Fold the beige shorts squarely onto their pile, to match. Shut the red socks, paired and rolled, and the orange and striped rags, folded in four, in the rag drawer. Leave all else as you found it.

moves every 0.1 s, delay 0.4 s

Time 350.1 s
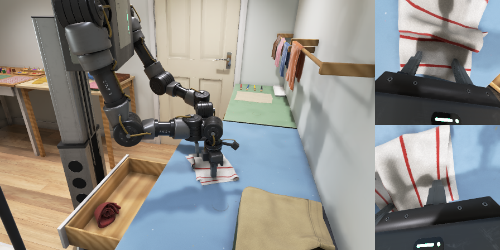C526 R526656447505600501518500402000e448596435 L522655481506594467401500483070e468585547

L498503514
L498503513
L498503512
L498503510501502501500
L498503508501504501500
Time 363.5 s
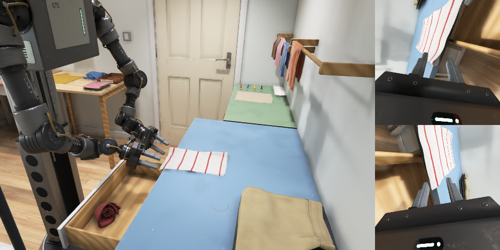C526 R468652466594535500534407491041e383595419 L474653497583533454463593501044e428588571

hold
hold
hold
hold
R505501498 L504502498
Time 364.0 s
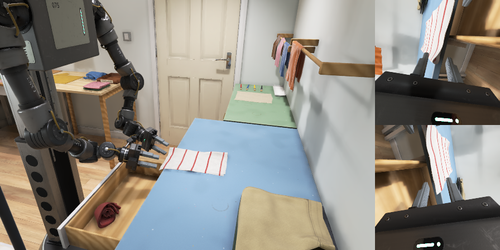C526 R467654470596526502526404493041e381596427 L475654498584527453474596507041e424590569

R509502497 L509503496
R512503496 L512503495
R512503496 L512503495
R512502497 L512502496
R512502497 L512501496
R512501497 L512501497
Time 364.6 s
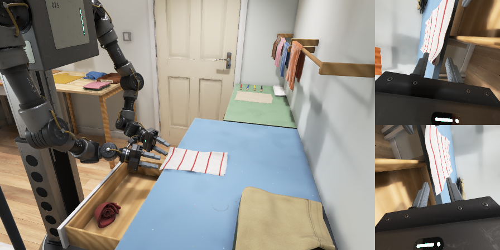C526 R470655469596527501527404493041e383596428 L478655496584527453474596507041e425590567

R511501497 L510501497
R507500498 L506501498
L503500499
hold
R500500500500500500487 L501500500500499500487
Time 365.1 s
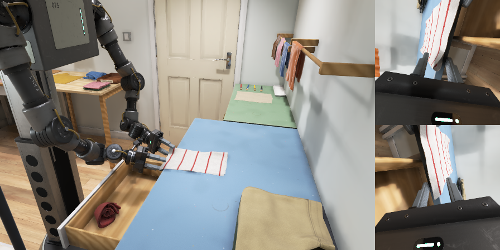C526 R476656468596527501527404493041e386595429 L483656495584527453474596507041e426590565

L500500500
R499500500 L500500500500500500500
hold
R500499500500500500488 L501498499500500500488
L500499499
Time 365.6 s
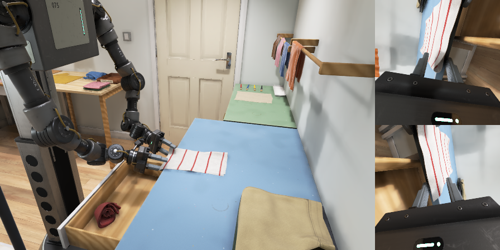C526 R476656467596527501527404493041e386595429 L484656494585527454473596507038e426590565

R500499500 L501498499500500499497
R500499500
hold
R500500500500500499483 L501498499500500499493
L501498499500500499493
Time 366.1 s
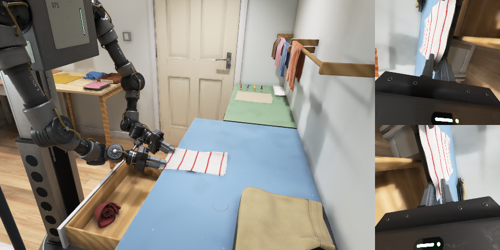C526 R475656468596527501527404493017e386595429 L483656495584528454473596508014e426590565

R501498500 L501498499
L501499499499500499495
hold
L502499499500500500500
hold
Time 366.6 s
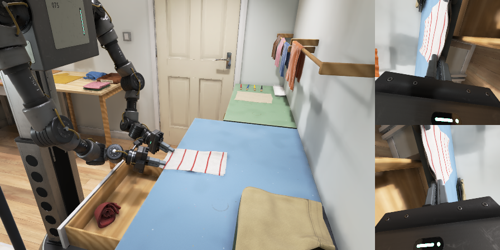C526 R475656468596526501526404493003e386595429 L483656495585527454473596508006e426590565

hold
hold
hold
R500494500500500502500e505499488 L501493500501501501500
R500487500501500503500 L501487500501501502500
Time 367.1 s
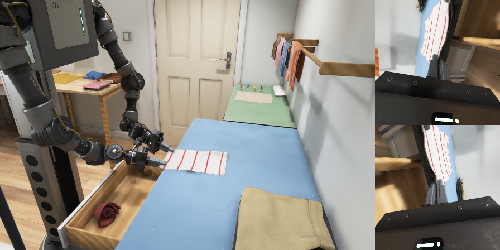C526 R475656468597526501526404493003e386595429 L483656495585527454473596507003e426590565

R500482500501500504500 L500483500501500503500
R499481500501500503500 L499481500501500503500e517489513
R499479500501500503500 L498479500501500503500e518488513
R500477500501500503500 L499478500501500503500
R501476500501500503500 L500477500501500503500
R501476500501500502500 L501476500500500503500
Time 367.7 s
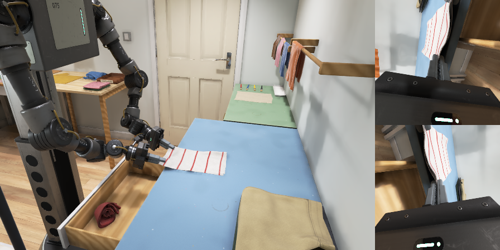C526 R475651468595530501530405492003e387595423 L483651494584530454470595509003e430588569

R500475500501500502500 L501475500500500503500
R500473500501500502500 L500474500
R501472500501500502500e508494489 L501472500501500502500e514487509
R501471500501500502500e509494490 L501471499501500502500e515486508
R502470499500500502500 L502469499501500502500e514486508
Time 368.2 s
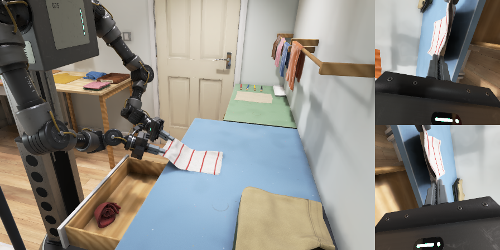C526 R475639468594535502535407490003e389593414 L483639495582535455465593510003e438582576

R502471499500500502500 L502471499501500502500e511489507
R501481500 L501481500500500502500
L500492500
R500499500
hold
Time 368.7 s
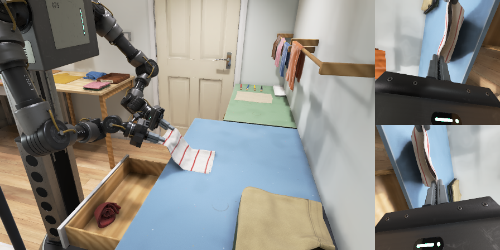C526 R476625468592538503538408489003e392590408 L483625494580539455462592511003e444576580

hold
R500500500
R500498500501500501500 L500498500
R501484499 L501484498e499500505
R502467497501500502500e496502499 L503468496501500501500e501498507
R502459494e488505503 L502459494501500502500e502497504
R500460491500500502500e482508506 L501459492e498501500
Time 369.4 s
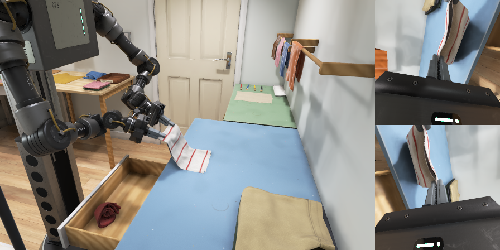C526 R476622468592539503539408489003e393590407 L483622494580540455461591511003e446574582

R499464489e483507507 L498464489500500502500e492508495
R498469487501501501500e484507508 L497469487e488513490
R497477486501501501500e485506506 L497477486500500502500e487515485
R496483485501500502500e483505504 L496483485e485517481
R493489481e481504497 L493489481501500502500e480520474
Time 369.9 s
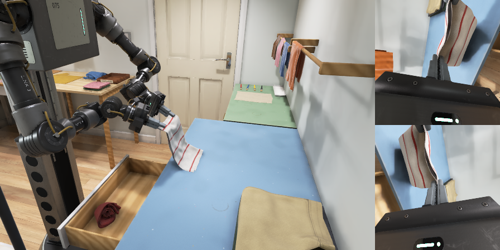C526 R476606465591542503542410489003e388592408 L484606492579542455459590512003e445574583

R490493476500501501500e482500486 L490493476e476522467
R486496471500501501500e484495474 L487496470e468525460
R484497468501500502500e485492466 L484497467500499501500e461526455
R484498471e485492468 L483499472501499502500e460523458
R485499478501500502500e486493475 L484499479501500502500e463517466
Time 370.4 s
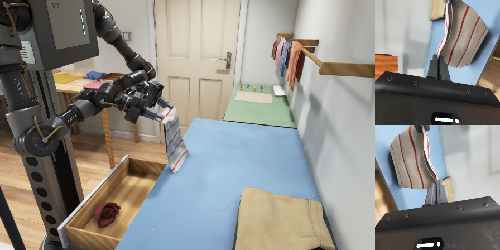C526 R474596457590544504544411488003e380594407 L482596484577545455456589513003e437583572

R485501488501500502500e487496487 L484501488501500503500e465513476
R484504497501500504500e488500498 L484504496501500503500e465511484
R482508502501500504500 L482508501501500504500e463511489
R479511503501500504500e478507511 L479511503501500504500e461510493
R477514504501500504500e470508515 L477513504501500504500e459509495
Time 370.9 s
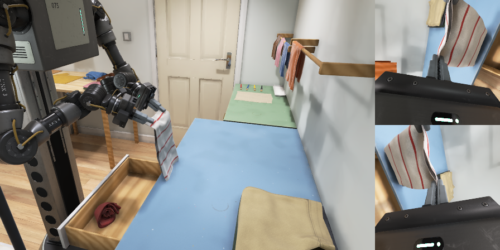C526 R466595444588547504547413486003e373590394 L474595471576548456453587514003e419593554

R476515505501500505500e470506514 L476514505501499504500e458507497
R477514505501500504500e475503509 L476514505501499504500e459504498
R478513505501500504500e480501506 L477514505501500504500e461503499
R480514506501500505500e482501506 L480514506501500505500e461502499
R481513506501500505500e484501507 L481513505501500505500e463500498
